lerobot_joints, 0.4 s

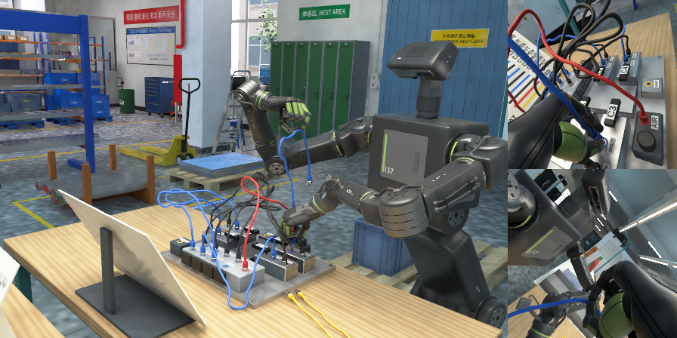R joints 56 43 -10 103 140 -99 -46, 327 -184 419, -9 61 -79, -45 68 58, 0, tips 17 37 107, 20 51 109, 6 45 63, -10 43 56, -22 42 51. L joints 74 8 -99 112 31 -64 87, 354 -158 101, -5 -24 -97, -83 55 -9, 7, tips 15 -32 125, 25 -53 126, 7 -55 126, -10 -40 64, -21 -39 58. Torso joints 454. Base. Camera 1087 925 612, -47 -85 -23, -88 47 3
{"right_j1.pos": 56.4, "right_j2.pos": 42.9, "right_j3.pos": -9.6, "right_j4.pos": 103.2, "right_j5.pos": 140.2, "right_j6.pos": -99.0, "right_j7.pos": -46.4, "right_grip.pos": 0, "right_thumb_x.pos": 17.5, "right_thumb_y.pos": 36.8, "right_thumb_z.pos": 107.1, "right_index_x.pos": 19.6, "right_index_y.pos": 51.3, "right_index_z.pos": 108.5, "right_middle_x.pos": 6.5, "right_middle_y.pos": 44.8, "right_middle_z.pos": 62.7, "right_ring_x.pos": -10.0, "right_ring_y.pos": 43.3, "right_ring_z.pos": 55.7, "right_little_x.pos": -21.9, "right_little_y.pos": 42.2, "right_little_z.pos": 50.5, "left_j1.pos": 74.3, "left_j2.pos": 8.5, "left_j3.pos": -98.6, "left_j4.pos": 112.2, "left_j5.pos": 31.3, "left_j6.pos": -64.4, "left_j7.pos": 86.7, "left_grip.pos": 8, "left_thumb_x.pos": 14.6, "left_thumb_y.pos": -32.0, "left_thumb_z.pos": 125.1, "left_index_x.pos": 24.5, "left_index_y.pos": -53.2, "left_index_z.pos": 125.7, "left_middle_x.pos": 6.6, "left_middle_y.pos": -55.4, "left_middle_z.pos": 125.9, "left_ring_x.pos": -10.0, "left_ring_y.pos": -40.1, "left_ring_z.pos": 63.9, "left_little_x.pos": -21.1, "left_little_y.pos": -38.8, "left_little_z.pos": 58.4, "t1.pos": 454.0, "forward.pos": 0.0, "left.pos": 0.0, "turn_left.pos": 0.0}

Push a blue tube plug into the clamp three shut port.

{"right_j1.pos": 56.4, "right_j2.pos": 42.8, "right_j3.pos": -9.6, "right_j4.pos": 103.2, "right_j5.pos": 140.2, "right_j6.pos": -99.0, "right_j7.pos": -46.4, "right_grip.pos": 1, "right_thumb_x.pos": 18.4, "right_thumb_y.pos": 44.5, "right_thumb_z.pos": 103.1, "right_index_x.pos": 20.4, "right_index_y.pos": 44.4, "right_index_z.pos": 103.6, "right_middle_x.pos": 6.5, "right_middle_y.pos": 44.5, "right_middle_z.pos": 63.4, "right_ring_x.pos": -10.2, "right_ring_y.pos": 43.5, "right_ring_z.pos": 55.6, "right_little_x.pos": -21.2, "right_little_y.pos": 41.3, "right_little_z.pos": 51.2, "left_j1.pos": 74.3, "left_j2.pos": 8.6, "left_j3.pos": -98.5, "left_j4.pos": 112.1, "left_j5.pos": 31.6, "left_j6.pos": -64.1, "left_j7.pos": 86.5, "left_grip.pos": 0, "left_thumb_x.pos": 14.7, "left_thumb_y.pos": -36.4, "left_thumb_z.pos": 124.1, "left_index_x.pos": 23.6, "left_index_y.pos": -50.2, "left_index_z.pos": 124.6, "left_middle_x.pos": 6.4, "left_middle_y.pos": -52.5, "left_middle_z.pos": 124.6, "left_ring_x.pos": -10.1, "left_ring_y.pos": -40.6, "left_ring_z.pos": 63.9, "left_little_x.pos": -21.3, "left_little_y.pos": -39.1, "left_little_z.pos": 57.9, "t1.pos": 454.0, "forward.pos": -0.1, "left.pos": -0.1, "turn_left.pos": 0.0}
